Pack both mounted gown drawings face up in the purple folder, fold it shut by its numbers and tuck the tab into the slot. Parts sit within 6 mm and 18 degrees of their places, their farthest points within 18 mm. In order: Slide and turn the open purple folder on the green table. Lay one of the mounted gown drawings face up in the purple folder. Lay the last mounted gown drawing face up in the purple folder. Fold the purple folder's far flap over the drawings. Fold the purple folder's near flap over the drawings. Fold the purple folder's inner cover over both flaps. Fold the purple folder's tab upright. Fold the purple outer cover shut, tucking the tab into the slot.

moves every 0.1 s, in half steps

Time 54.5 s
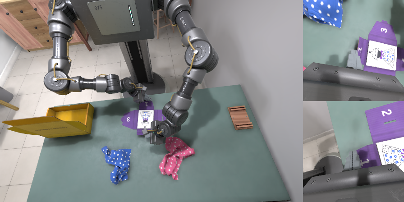C562 R478701358557582498496500400001e381622345 L472694299441581502504501600000e538601348

L502480530502500504500
L502484532500500504500
L500488536500500504500
L502492536500500504500
L502498536500500504500
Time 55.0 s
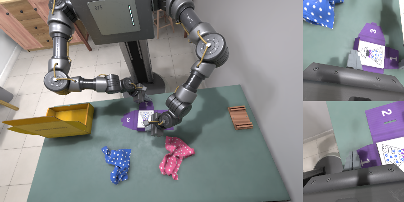C562 R478701358557582498496500400001e381622345 L473690308439579502504500600000e547598351

L502504538500500504500
L500512538502502504500
L502520534502502504500
L500524526
R498500502 L501524516500500502500
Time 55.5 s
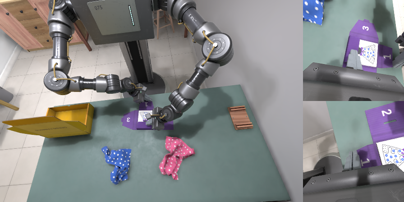C562 R478701358557582498496500400001e381622345 L473693316436577503504500600000e553601353

R481500509 L501518508
R463500514 L500516504
R456500509 L500514502
R460500503 L500514500
R478500499 L500510498
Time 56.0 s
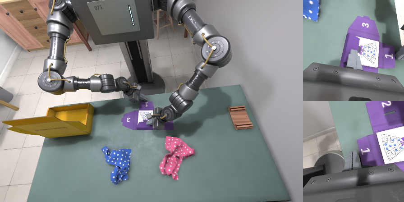C562 R470701360557582498496500400001e373623346 L473698318436576503504500600000e552605354

hold
hold
hold
hold
R499498488500500498500
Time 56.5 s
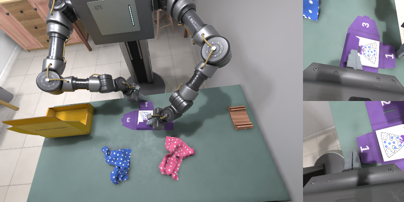C562 R469701360557582498496500400001e372622346 L473698318435576503504500600000e552605354

R499496478500500496500
R499490480
R501482486500500498500
R501474486500500496500
R499472480500500496500e490476495
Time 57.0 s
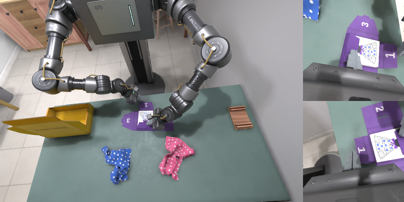C562 R469696355560580498496500400001e369620345 L473698317435576503504500600000e552605354

R498472474500500494500e486476495
R498474470499500492500
R498478468499500490500
R498484466499500490500
R498490466499502492500
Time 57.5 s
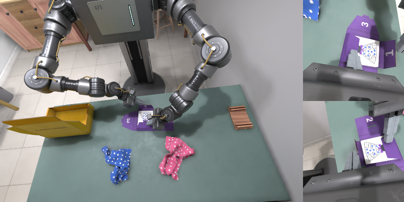C562 R468690347566575498496500400001e364617345 L473698317435576503504500600000e552605354

R498494464499500492500
R497498460499500490500
R498506462499500488500
R498514464499500490500
R498520468499500492500
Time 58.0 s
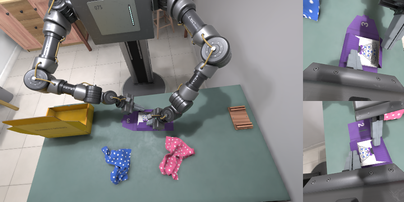C562 R468692337572569498497500400001e360619347 L473698317436576503504500600000e552605354

R498522476500502494500
R499524484500502496500
R499520492
R500514494
R500510498
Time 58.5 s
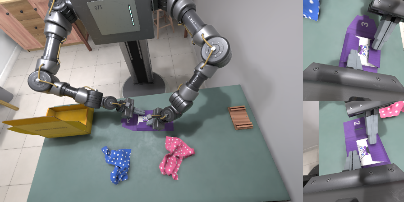C562 R468696334574567497496500400001e360623348 L473698317435576503504500600000e552605354

hold
hold
hold
R500506502
R500512502 L500502498
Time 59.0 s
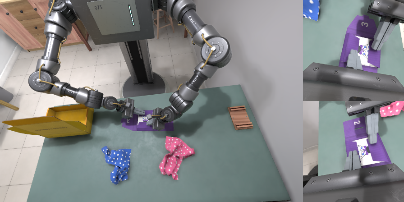C562 R468697334574567497496500400001e360624348 L473698317435576503504500600000e552605354

L500502494
R498508502 L499502488
L499502480
L499504478
L499506484
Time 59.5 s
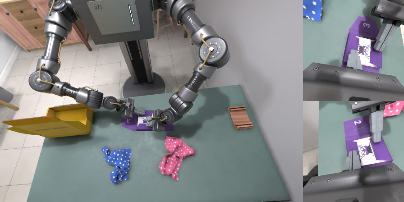C562 R468697334575566497496500400001e360625349 L473697315435576503505500600000e550605353

hold
hold
hold
hold
L499506492
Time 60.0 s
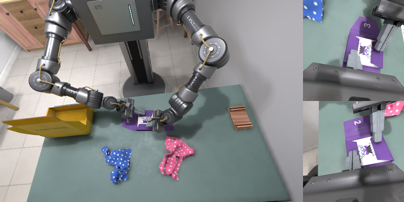C562 R468697334575566497496500400001e360625349 L473697314435576503504500600000e550605353

L499506490
R500502500
R500498500500500502515 L500506498
R500496494 L500506500
R499496486500498500529
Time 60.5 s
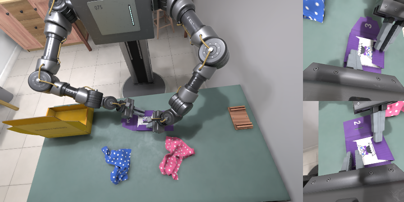C562 R468697334574567497496500400012e360624348 L473697313435576503504500600000e550605353

R499498482
R501500482500500500518
R501502484
R499502484500500500515
R499502482
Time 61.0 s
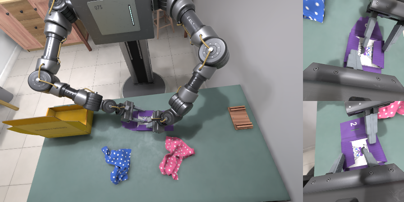C562 R467696329574567497496500400059e361623348 L473697313435576503504500600000e550605353

R499502482500500500513
R499502482
R501502484
R501510490
R500516496500498500500 L500504502
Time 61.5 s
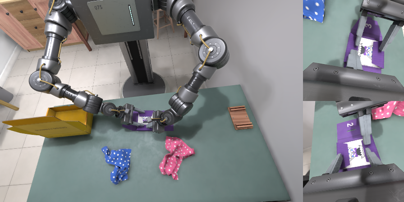C562 R467697325575566498497500400071e363623347 L473697313435576503504500600000e550605353

R498514500 L502492502
L508476499500500498528
L536470498
L566476500500500494530
L589496510500498476500
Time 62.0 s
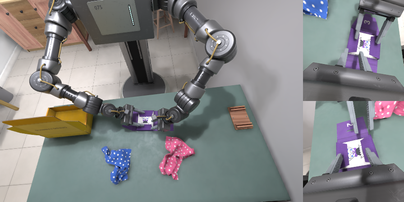C562 R467697325575566498497501400071e363623347 L483692314439579502504500600033e555600355

L595510518499498458500e518458507
L598518524499500446500e506466502
L598520528498500442500e496472494
L592520526498500444500e487482491
L584516523499500448500e481490487
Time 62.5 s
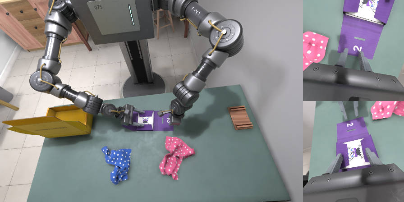C562 R467697325575566498497501400071e363623347 L509697321482598500503500600033e557591355

L565512518499500460500e481492489
L543506511500500472500e485502491
L522504507501500484500e490504493
Le496504496
hold
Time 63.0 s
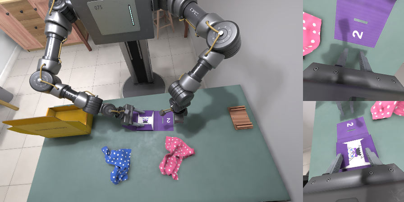C562 R467697325575566498497501400071e363623347 L517698323500600500503500600033e555591354

hold
hold
hold
L498502500
L498504500
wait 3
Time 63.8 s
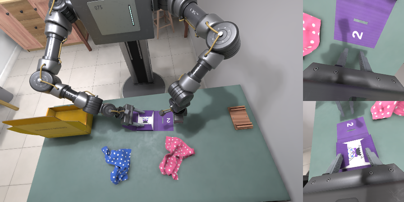C562 R467697325575566498497501400071e363623347 L517698323500600500503500600033e554592354

R498512502 L492512499
R498514502 L488522499500502500500
L490524499
R498514502498500504500 L494518498
L490512501
